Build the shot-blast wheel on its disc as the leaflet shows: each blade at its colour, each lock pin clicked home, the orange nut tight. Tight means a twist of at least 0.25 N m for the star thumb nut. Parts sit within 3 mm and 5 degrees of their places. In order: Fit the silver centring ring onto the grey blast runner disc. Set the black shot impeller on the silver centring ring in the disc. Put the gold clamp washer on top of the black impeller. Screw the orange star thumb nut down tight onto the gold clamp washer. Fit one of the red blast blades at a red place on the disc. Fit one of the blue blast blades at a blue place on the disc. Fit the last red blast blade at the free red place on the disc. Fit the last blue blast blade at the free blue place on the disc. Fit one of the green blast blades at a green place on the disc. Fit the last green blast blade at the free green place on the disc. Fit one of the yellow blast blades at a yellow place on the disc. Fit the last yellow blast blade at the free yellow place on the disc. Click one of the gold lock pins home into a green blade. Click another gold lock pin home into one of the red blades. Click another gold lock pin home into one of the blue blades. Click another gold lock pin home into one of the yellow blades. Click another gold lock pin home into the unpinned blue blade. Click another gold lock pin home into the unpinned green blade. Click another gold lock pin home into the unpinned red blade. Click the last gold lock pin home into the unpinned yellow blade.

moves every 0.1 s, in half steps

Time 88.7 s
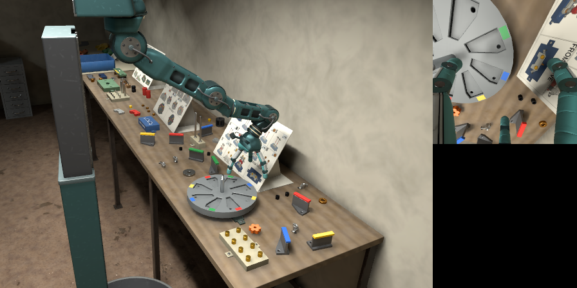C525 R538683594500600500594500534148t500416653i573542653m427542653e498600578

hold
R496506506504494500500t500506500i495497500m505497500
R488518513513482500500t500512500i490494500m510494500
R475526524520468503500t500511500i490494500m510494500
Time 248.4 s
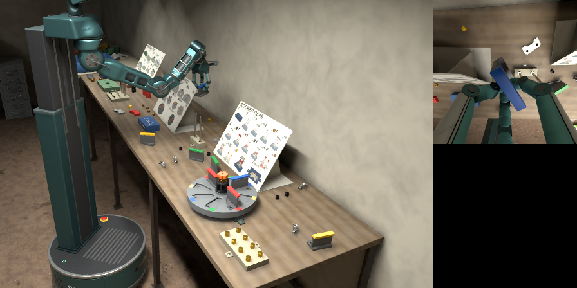C525 R483643740506599508492509401002t500493650i513508652m495503651e433631698

B482500480
R495494498 B469501464
B457502450
R490490497 B448503440
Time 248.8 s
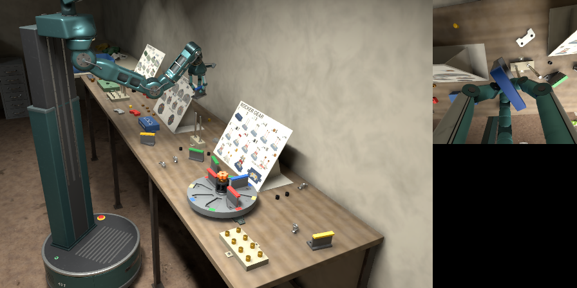C525 R478643729507599507482509402002t500493650i513508652m495503651e423631693

B442504435
B439504432
B439504432
B441504435
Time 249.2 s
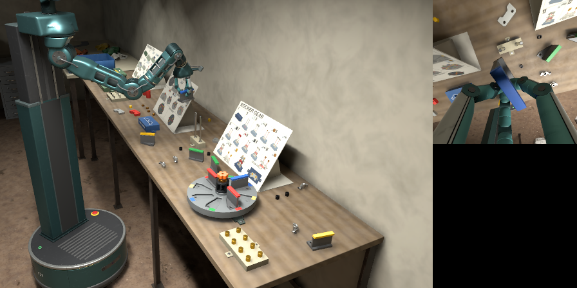C525 R463642713508599506465509407002t500493650i513508652m495503651e401631686

B447503441
B456503452
B466502463
B478501478
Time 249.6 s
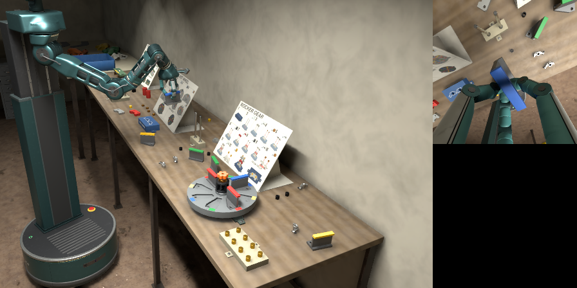C525 R447642699510599504450509414002t500493650i513508652m495503651e383631684

R504502500 B492501492
R504500500 B504501496
B514501491
B522500481
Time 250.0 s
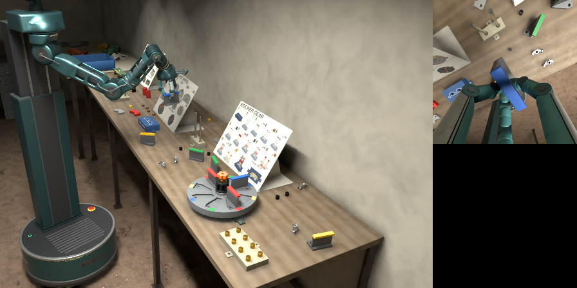C525 R447642696510599504447509416002t500493650i513508652m495503651e383631682

B531500472
R500498494 B539499467
R500498494 B546499461
B552498457
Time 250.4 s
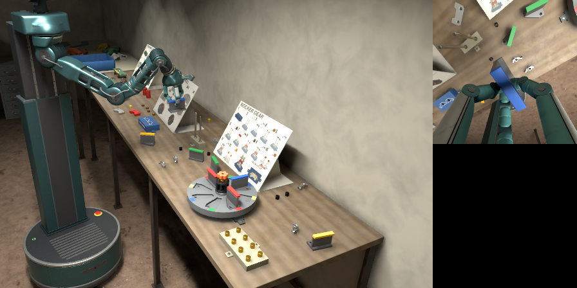C525 R457642670510599503440509421002t500493650i513508652m495503651e392631662

B559498453
B563497450
B566497447
B568497446
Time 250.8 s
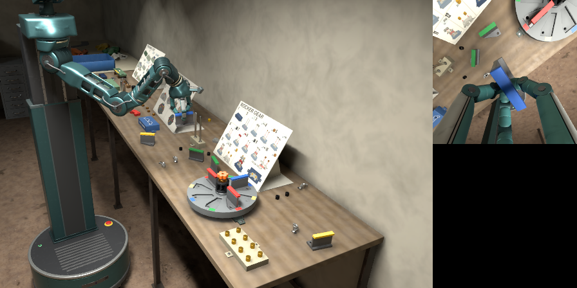C525 R469643626510599502429508431002t500493650i513508652m495503651e403631628

R497496499 B569496446
B569496445
B567496449
B564497452
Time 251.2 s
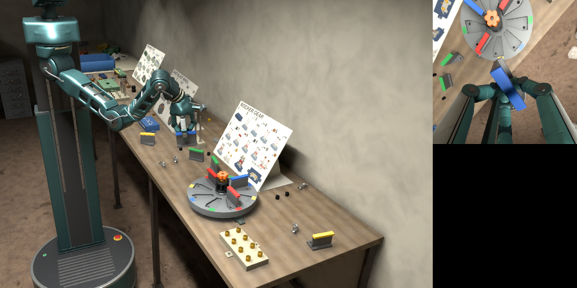C525 R474643575510599500418509443002t500493650i513508652m495503651e410631588

B559497455
B554497458
B548498463
B541498471
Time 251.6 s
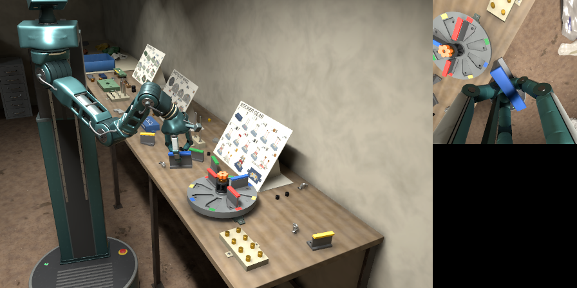C525 R472643534510599499411509454002t500493650i513508652m495503651e410631556

R498494505 B533498476
B525499483
R499494509 B515499491
B506499496
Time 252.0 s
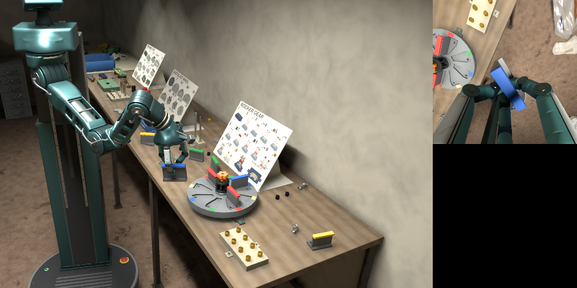C525 R469643516510599499409509460002t500493650i513508652m495503651e409631541

hold
hold
hold
hold
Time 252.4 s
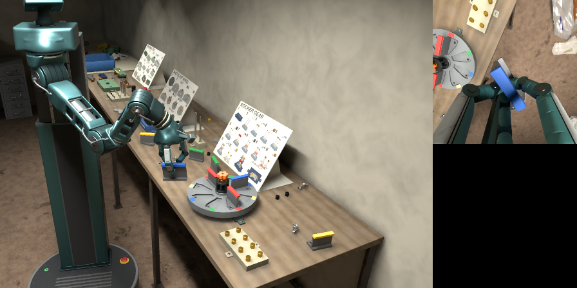C525 R469642517510599498409509460002t500493650i513508652m495503651e409631541

hold
hold
hold
R508506522500494500500 B500500500
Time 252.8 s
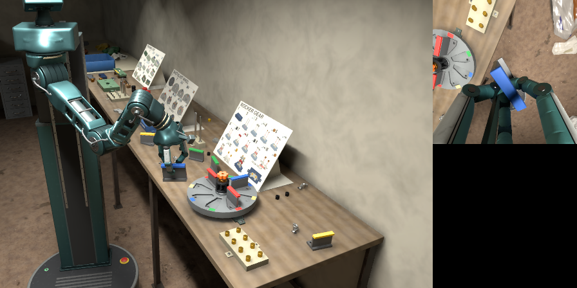C525 R469643516510599498409509460002t500493650i513508652m495503651e409631541

R520520542499486503500
R532534563500478504500
R540542579500472506500
R544544588498470505500
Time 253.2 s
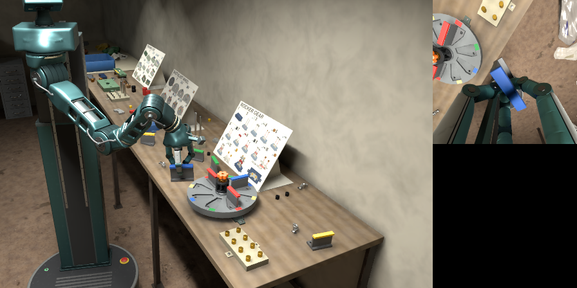C525 R476650529507600499416506446002t500493650i513508652m495503651e412634548

R543546593498470505500
R542548595500470504500
R540548596499468503500
R538552595499468503500
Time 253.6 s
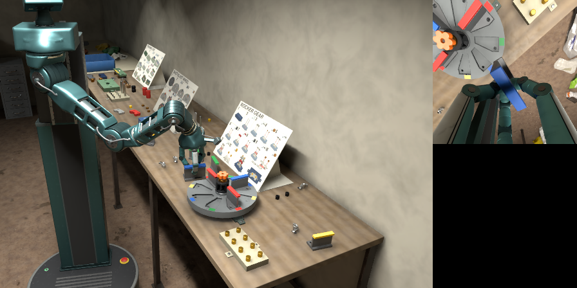C525 R485661550504600499431502428002t500493650i513508652m495503651e417636560

R534556590499472503500
R529564577498478501500
R520570559497482499500
R509568531499490498500
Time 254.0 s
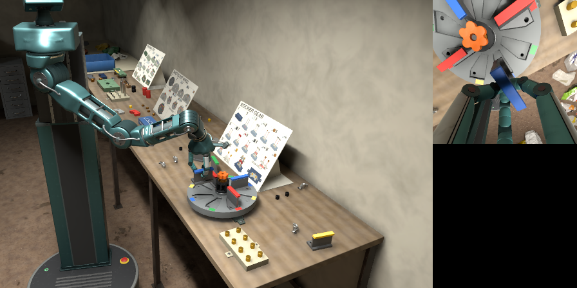C525 R491676567502600498445499416002t500494650i513508652m495503651e419638570

R501562508
R497554499
R499542498
R499522498500500500500
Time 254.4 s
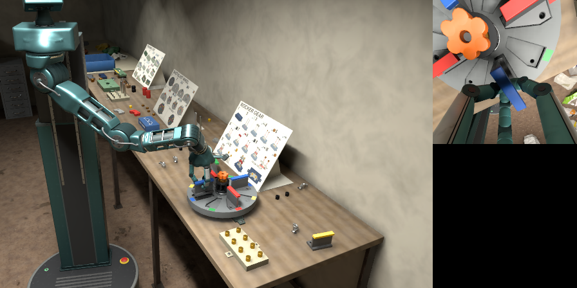C525 R491689568503600498446500416002t500494650i513508652m495503651e417641571

hold
R500494500
hold
hold
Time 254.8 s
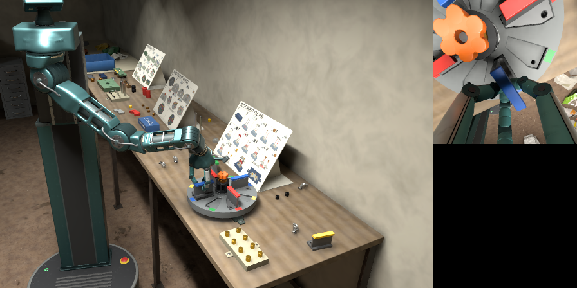C525 R491690568502600498446500416002t500494650i513508652m495503651e417641571

R500502500
R500510500
R500510500
R499508498
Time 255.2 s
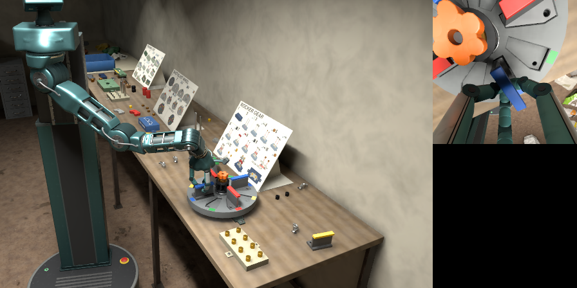C525 R492692568502600498446500416002t500494650i513508652m495503651e417641571

R499508498
R498508501
R498504501
hold
hold
